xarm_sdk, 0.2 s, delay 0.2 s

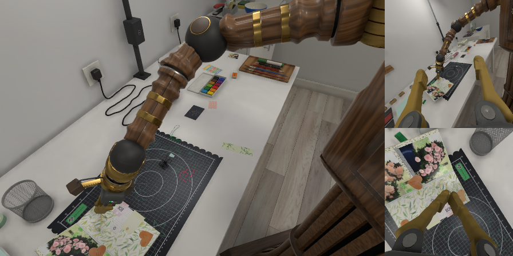R 637 -255 74, 53 -1 -85, -3 -100 0, 0. L 442 122 376, -7 -100 -7, -99 8 -10, 100. Camera 455 45 608, -16 -68 -72, -97 26 -3
right.set_servo_cartesian([636.6, -255.1, 73.8, -180.0, -32.1, -1.5])
right.set_gripper_position(0)
left.set_servo_cartesian([441.7, 122.1, 376.0, -124.0, -83.1, -150.3])
left.set_gripper_position(850)

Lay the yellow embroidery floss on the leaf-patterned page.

right.set_servo_cartesian([637.1, -256.0, 30.2, -179.9, -32.2, -1.5])
